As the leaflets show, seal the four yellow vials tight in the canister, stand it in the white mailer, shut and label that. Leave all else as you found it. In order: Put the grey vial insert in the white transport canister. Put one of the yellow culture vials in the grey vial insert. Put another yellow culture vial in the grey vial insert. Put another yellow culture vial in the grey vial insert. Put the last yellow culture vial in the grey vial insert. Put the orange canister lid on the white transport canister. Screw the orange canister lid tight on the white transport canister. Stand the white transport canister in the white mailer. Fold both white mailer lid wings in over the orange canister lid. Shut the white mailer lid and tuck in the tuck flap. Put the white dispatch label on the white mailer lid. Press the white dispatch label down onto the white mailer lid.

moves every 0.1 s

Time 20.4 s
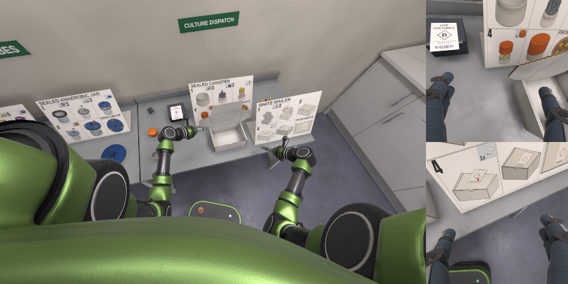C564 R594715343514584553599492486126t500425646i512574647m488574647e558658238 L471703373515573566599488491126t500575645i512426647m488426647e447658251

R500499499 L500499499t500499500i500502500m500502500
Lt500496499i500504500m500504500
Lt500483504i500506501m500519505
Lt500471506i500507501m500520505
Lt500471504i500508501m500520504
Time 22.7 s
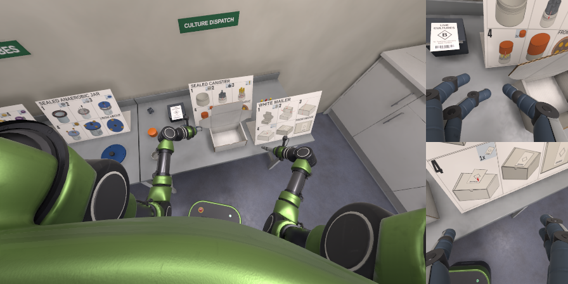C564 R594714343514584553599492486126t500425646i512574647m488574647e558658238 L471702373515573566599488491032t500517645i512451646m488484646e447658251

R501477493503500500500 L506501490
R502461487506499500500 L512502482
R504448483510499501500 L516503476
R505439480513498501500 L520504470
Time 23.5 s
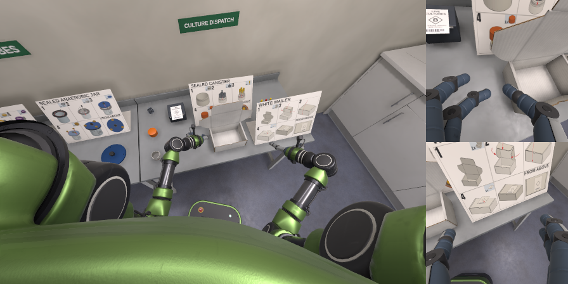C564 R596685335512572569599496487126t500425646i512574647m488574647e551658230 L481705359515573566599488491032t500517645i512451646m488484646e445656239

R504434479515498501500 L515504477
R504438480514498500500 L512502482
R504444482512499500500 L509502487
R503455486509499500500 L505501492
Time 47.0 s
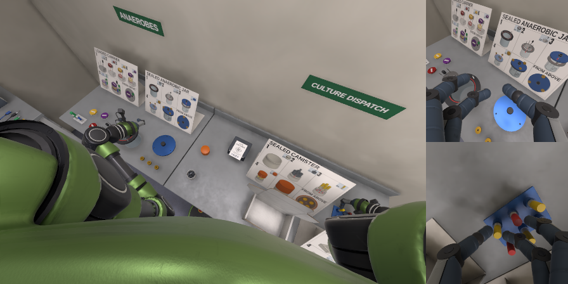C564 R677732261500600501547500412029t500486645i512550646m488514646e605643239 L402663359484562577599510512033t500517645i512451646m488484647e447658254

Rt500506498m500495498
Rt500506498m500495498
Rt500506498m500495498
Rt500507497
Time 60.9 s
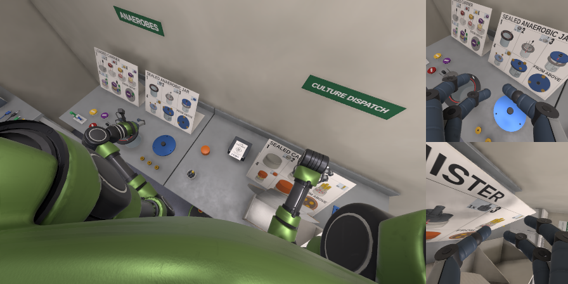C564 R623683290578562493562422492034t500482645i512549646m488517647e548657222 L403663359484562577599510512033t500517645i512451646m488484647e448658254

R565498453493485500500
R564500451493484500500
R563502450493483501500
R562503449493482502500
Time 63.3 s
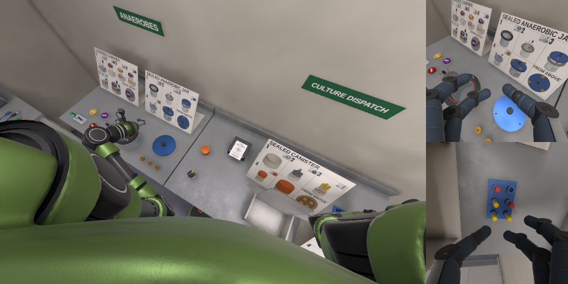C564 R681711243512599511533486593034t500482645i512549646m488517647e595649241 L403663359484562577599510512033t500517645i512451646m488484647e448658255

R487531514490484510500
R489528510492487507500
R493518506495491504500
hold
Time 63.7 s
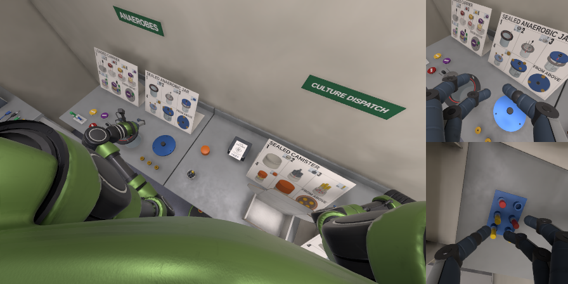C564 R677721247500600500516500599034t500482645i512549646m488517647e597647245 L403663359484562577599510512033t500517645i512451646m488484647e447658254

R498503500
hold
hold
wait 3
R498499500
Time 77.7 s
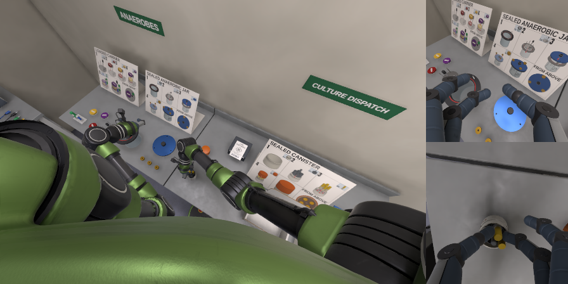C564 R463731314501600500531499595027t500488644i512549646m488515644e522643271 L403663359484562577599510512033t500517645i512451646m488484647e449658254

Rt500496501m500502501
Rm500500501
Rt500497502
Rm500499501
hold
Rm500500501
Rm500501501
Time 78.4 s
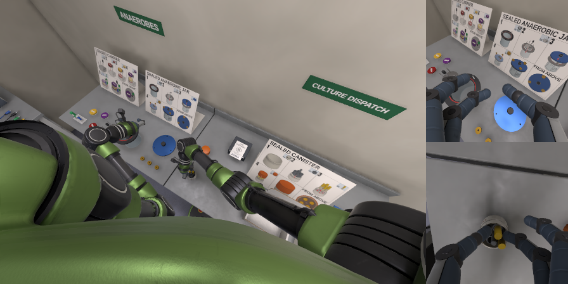C564 R463731314501600500531499595033t500483645i512549646m488516647e522643271 L403663359484562577599510512033t500517645i512451646m488484647e449658254

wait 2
R501487499501501500500
R503475498501503500500
R512468493501509497500
R524469486501516495500
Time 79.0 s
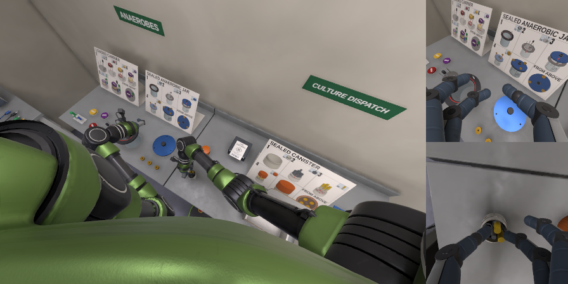C564 R464726314502600501533498594033t500483645i512549646m488517647e525646268 L403663359484562577599510512033t500517645i512451646m488484647e449658254

R539476482502521492500
R551482481502524491500
R561487482502525490500
R567488485502525491500
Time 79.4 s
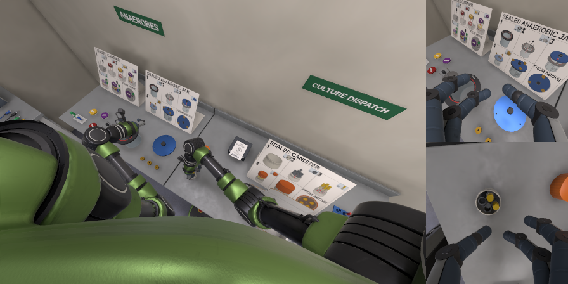C564 R474720310509600502551494586033t500483645i512549646m488517647e536653258 L403663359484562577599510512033t500517645i512451646m488484647e449658254

R570489488503525492500
R573489491503525492500
R574488493503526493500
R575487495503526493500
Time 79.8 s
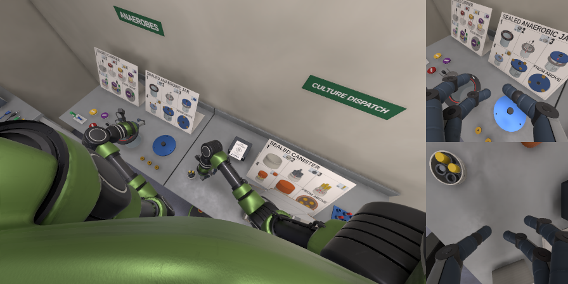C564 R496717306518598501571487569033t500483645i512549646m488517647e549657246 L403663359484562577599510512033t500517645i512451646m488484647e448658254

R576487496503526494500
R577486497503526494500
R577486497503526494500
R577486497504526495500
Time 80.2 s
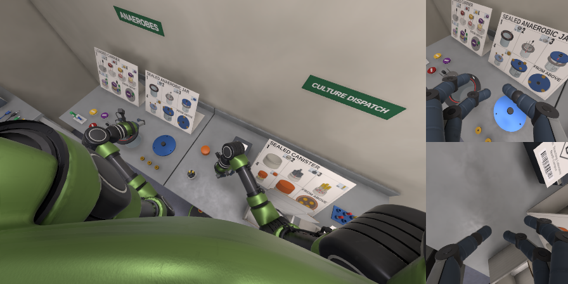C564 R522712305524597497588480544033t500483645i512549646m488517647e556658234 L403663359484562577599510512033t500517645i512451646m488484647e448658254

R576486496504527495500
R576486496504527496500
R576487495505526496500
R576487495505526496500
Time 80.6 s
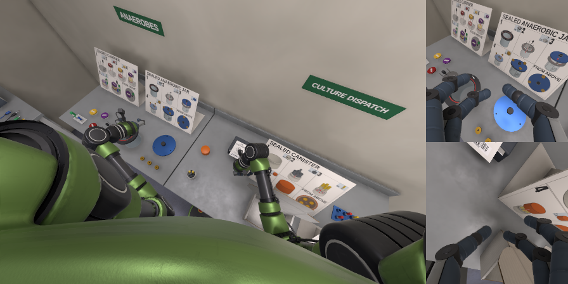C564 R545708304526596494596475516033t500483645i512549646m488517647e557657225 L403663359484562577599510512033t500517645i512451646m488484647e448658254

R575487493505526496500
R575487492505526497500
R574487490506526498500
R573488488506526498500
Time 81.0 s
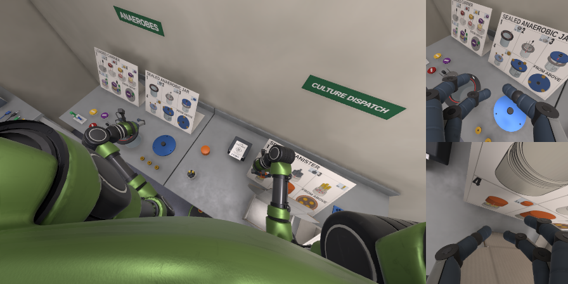C564 R568704302526596491596473488033t500483645i512549646m488517647e553657221 L403663359484562577599510512033t500517645i512451646m488484647e448658254

R571489485507526498500
R570489482507526499500
R568490479508526499500
R567491476508525500500
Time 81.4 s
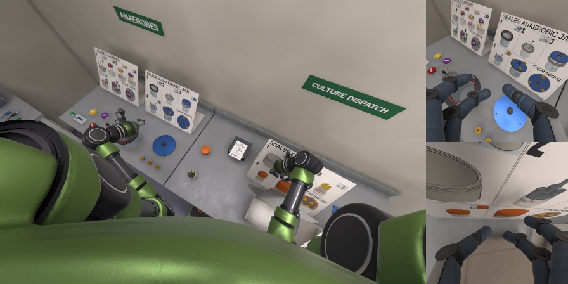C564 R589701297524597491588475460033t500483645i512549646m488517647e548657222 L403663359484562577599510512033t500517645i512451646m488484647e448658254

R565492472509525500500
R564493469509525501500
R563495465510525502500
R562496462510525502500
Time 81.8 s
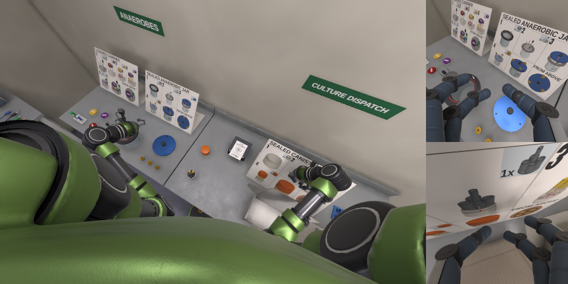C564 R608698289520598495575481436033t500483645i512549646m488517647e545657226 L403663359484562577599510512033t500517645i512451646m488484647e448658254

R561498458510524502500
R561500454510524503500
R561502451510523503500
R561505450510523504500
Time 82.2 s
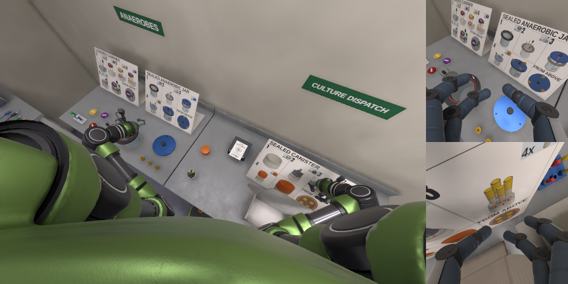C564 R626698276516599501556492418033t500483645i512549646m488517647e548658232 L403663359484562577599510512033t500517645i512451646m488484647e448658254

R561507450509521504500
R562509451507519504500
R563512453505517504500
R564515456503515504500
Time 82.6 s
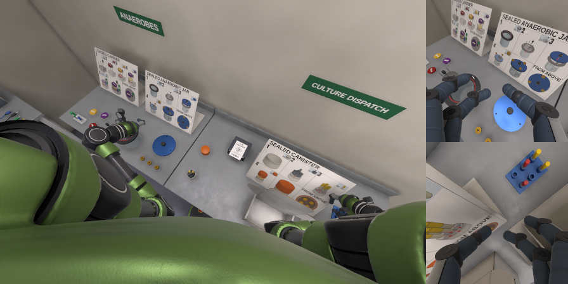C564 R643700263512599506540501408033t500483645i512549646m488517647e560658235 L403663359484562577599510512033t500517645i512451646m488484647e448658255

R565518460501512505500
R566521464500510505500
R567524469498508505500
R567528473497506505500
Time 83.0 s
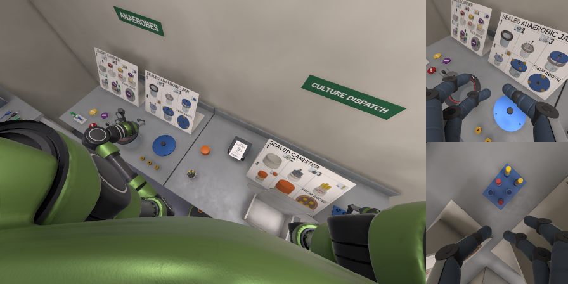C564 R662706251507599507527505404033t500483645i512549646m488517647e580655234 L403663359484562577599510512033t500517645i512451646m488484647e448658255

R564531477496505505500
R558533482495505505500
R544532487496506504500
R529528492496506503500
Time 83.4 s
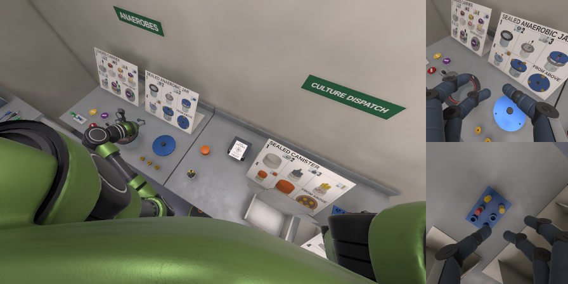C564 R682716244502600503521502402033t500483645i512549646m488517647e602645231 L403663359484562577599510512033t500517645i512451646m488484647e447658255

R514519496
R505510498499503500500
hold
hold
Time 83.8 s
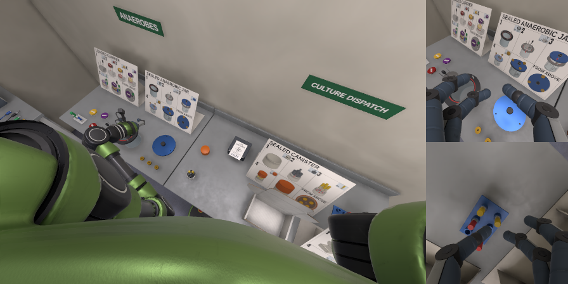C564 R687722243500600500516500401033t500483645i512549646m488517647e608642231 L402663359484562577599510512033t500517645i512451646m488484647e447658255

hold
hold
hold
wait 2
R498499500
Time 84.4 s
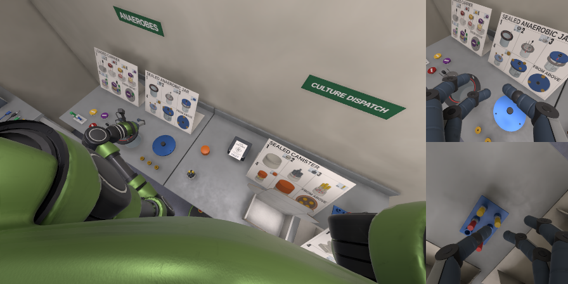C564 R687723243500600500516500401033t500483645i512549646m488517647e608642231 L403663359484562577599510512033t500517645i512451646m488484647e447658255

hold
hold
hold
hold
R498509499
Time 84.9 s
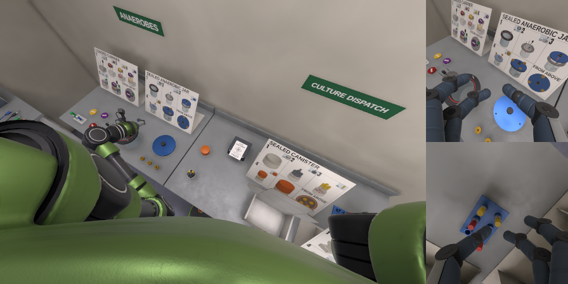C564 R687723243500600500516500401033t500483645i512549646m488517647e608642231 L403663359484562577599510512033t500517645i512451646m488484647e447658255

R497519499
R497525499
R497525499
R498517499
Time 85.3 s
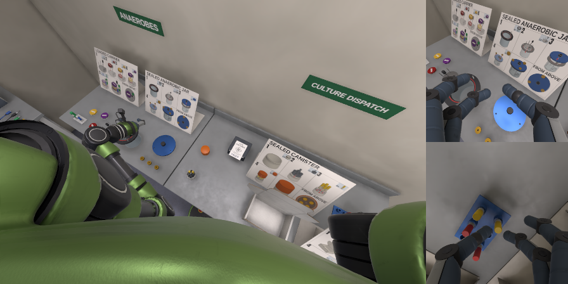C564 R687730243500600500516500401033t500483645i512549646m488517647e610640231 L403663359484562577599510512033t500517645i512451646m488484647e447658255

R499509499
hold
hold
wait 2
Rt500505499m500495498
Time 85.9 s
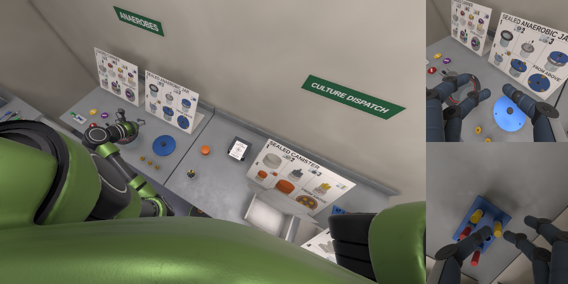C564 R687732243500600500516500401033t500483645i512549646m488516647e612639231 L403663359484562577599510512033t500517645i512451646m488484647e447658255

hold
Rt500505499m500495498
Rt500505499m500495498
Rt500505499m500495498
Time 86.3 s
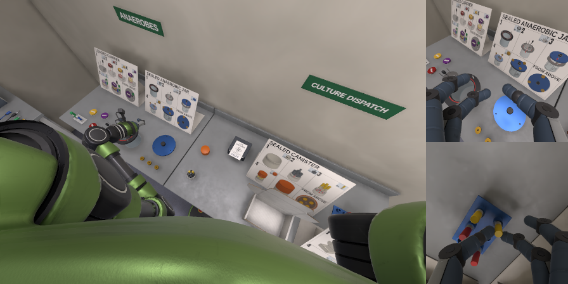C564 R687732243500600500516500401026t500488645i512549646m488512645e611639231 L403663359484562577599510512033t500517645i512451646m488484647e447658255

Rt500506498m500495498
hold
hold
Rt500503499
hold
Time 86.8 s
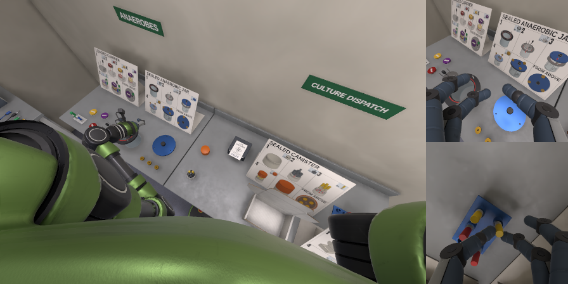C564 R687732243500600500516500401024t500490644i512549646m488512645e612639231 L403663359484562577599510512033t500517645i512451646m488484647e447658255

hold
R499490499
R499481499
R499471499
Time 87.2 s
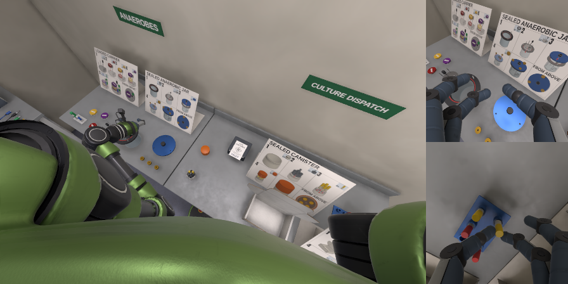C564 R687729243500600500516500401024t500490644i512549646m488512645e610640231 L403663359484562577599510512033t500517645i512451646m488484647e447658255

R498466499
R499467500
R498472500
hold
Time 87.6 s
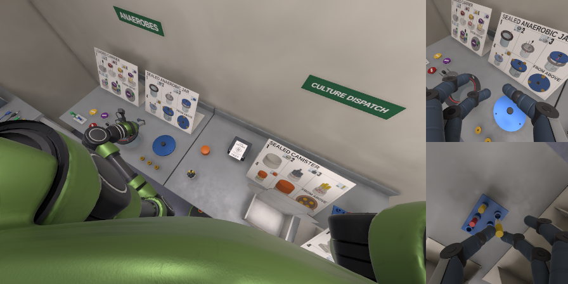C564 R687719243500600500516500401024t500490644i512549646m488512645e606643231 L403663359484562577599510512033t500517645i512451646m488484647e448658255

R499490499
hold
R499498499
hold
hold
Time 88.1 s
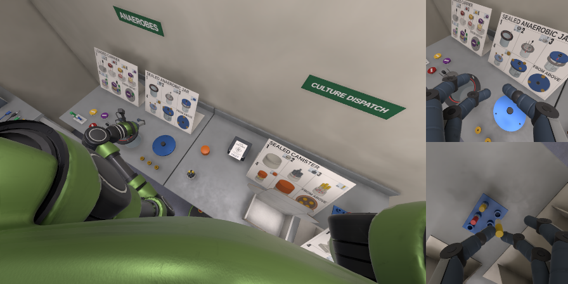C564 R687718243500600500516500401024t500490644i512549646m488512645e605643231 L403663359484562577599510512033t500517645i512451646m488484647e447658255

R488498503500499500500
R475496507500498499500
R457492512500497498500
R443486517500496497500
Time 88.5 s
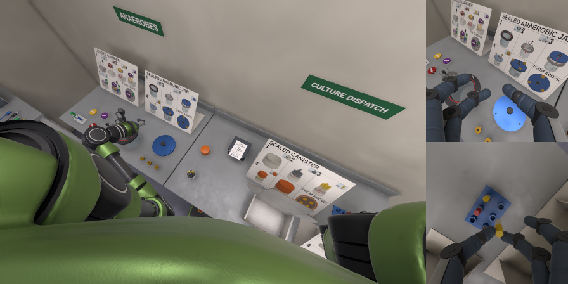C564 R679717245501600500518500402024t500490644i512549646m488512645e599647232 L402663359484562577599510512033t500517645i512451646m488484647e447658255

R435477520500496495500
R432470522500495494500
R433464524500495493500
R435461526499494493500
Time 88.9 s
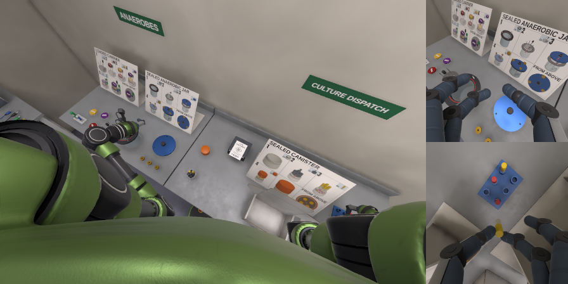C564 R660708252508600500523498403024t500490644i512549646m488512645e576656235 L403663359484562577599510512033t500517645i512451646m488484647e448658254

R437460528499492493500
R438462530498491494500
R437467533497489496500
R436473536496487498500
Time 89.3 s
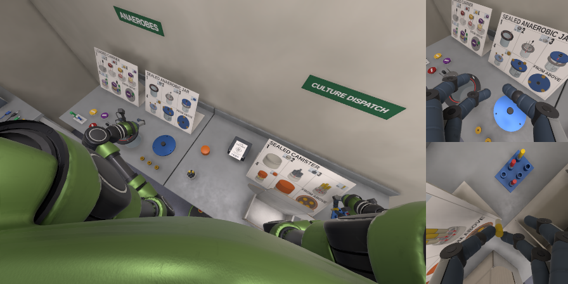C564 R644698260514599499530494405024t500490644i512549646m488512645e557658235 L403663359484562577599510512033t500517645i512451646m488484647e448658254

R436481539495486500500
R436487541495485502500
R435493541494484503500
R435498541494483505500
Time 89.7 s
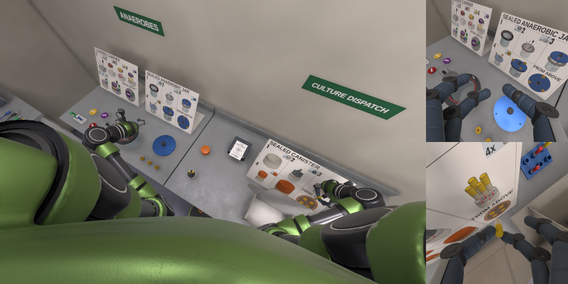C564 R622693275514599494547488412024t500490644i512549646m488512645e546657231 L403663359484562577599510512033t500517645i512451646m488484647e448658254

R435502541494483506500
R435506540494482507500
R434508539494482507500
R433510538494482507500
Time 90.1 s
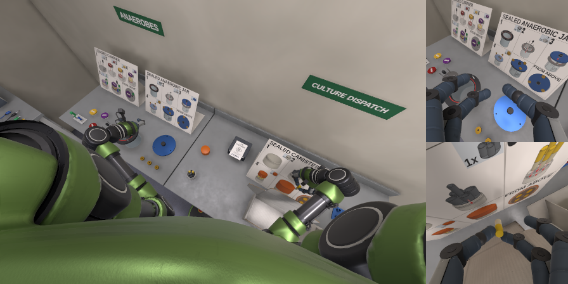C564 R601694287509599489563486423024t500490644i512549646m488512645e544657225 L403663359484562577599510512033t500517645i512451646m488484647e448658254

R432511536494483507500
R431512534495483507500
R430513531496483507500
R429513528497483507500
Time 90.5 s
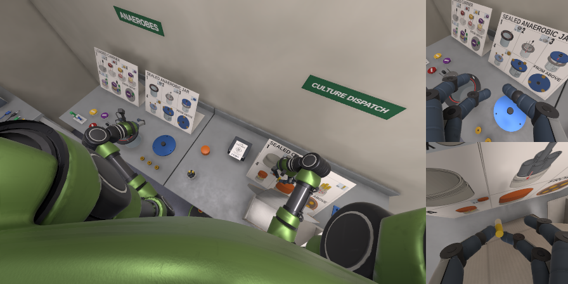C564 R580698297506599485576486437024t500490644i512549646m488512645e547657222 L403663359484562577599510512033t500517645i512451646m488484647e448658254

R427513524498484507500
R426512521499484507500
R424511517500485506500
R424511513501485506500
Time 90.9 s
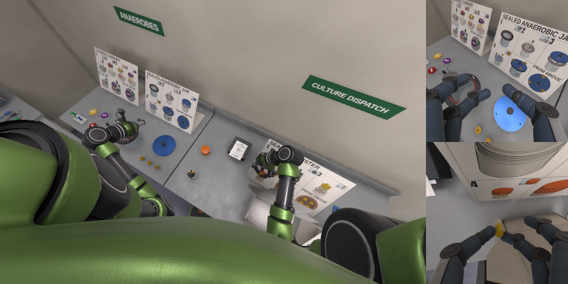C564 R558702304503599483587489451024t500490644i512549646m488512645e552657221 L403663359484562577599510512033t500517645i512451646m488484647e448658254

R423510509502486505500
R423510507503486505500
R422509504504486505500
R422508502505486505500
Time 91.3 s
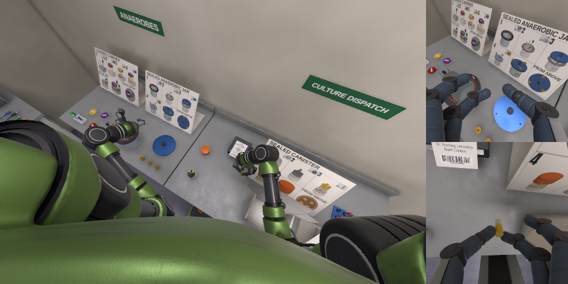C564 R534704306501599486593494465024t500490644i512549646m488512645e556657222 L403663359484562577599510512033t500517645i512451646m488484647e448658254

R422508501505486504500
R422507500505486504500
R421507499505486503500
R421507499505485503500
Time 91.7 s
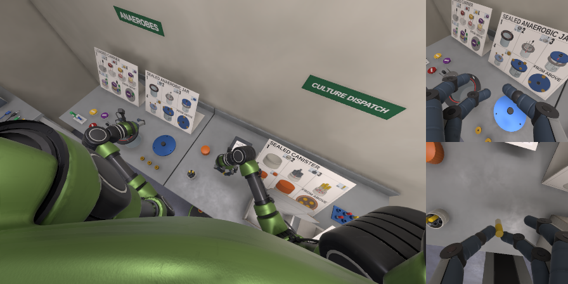C564 R511707307500600491598498479024t500490644i512549646m488512645e559657227 L403663359484562577599510512033t500517645i512451646m488484647e448658254

R421507500505484503500
R421508501505483503500
R422508503505482502500
R422510504504481501500
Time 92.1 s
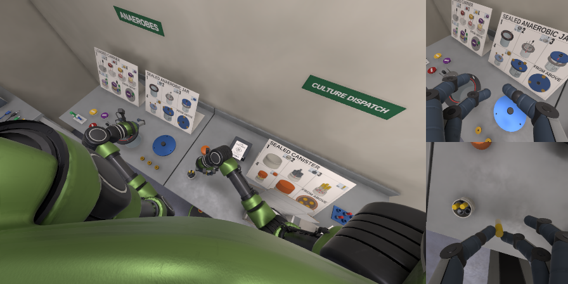C564 R490709307500600496600500494024t500490644i512549646m488512645e555658236 L403663359484562577599510512033t500517645i512451646m488484647e448658254

R425512505504480501500
R431516506503480501500
R446519505503483501500
R463520503502486501500
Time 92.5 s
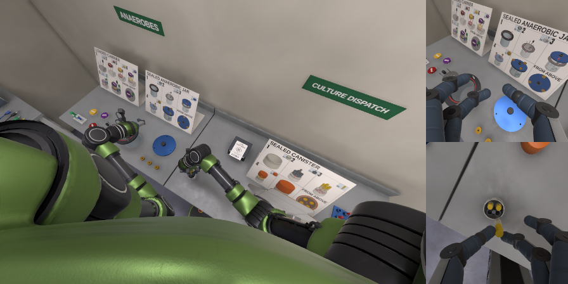C564 R467714309501600499599499517024t500490644i512549646m488512645e544656248 L403663359484562577599510512033t500517645i512451646m488484647e449658254

R480515501
hold
hold
hold
